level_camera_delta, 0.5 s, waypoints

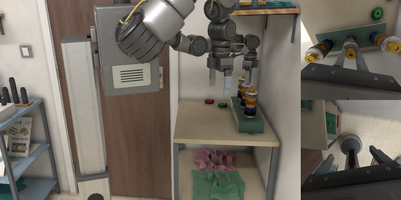R 241 328 980, 0 100 0, 20 0 -98, 110. L 507 450 1441, 0 100 0, 51 0 86, 31. Base. Camera 670, -1 35 94, 100 4 0

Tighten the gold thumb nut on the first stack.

R501500500 L502500500500633500489 B500500500
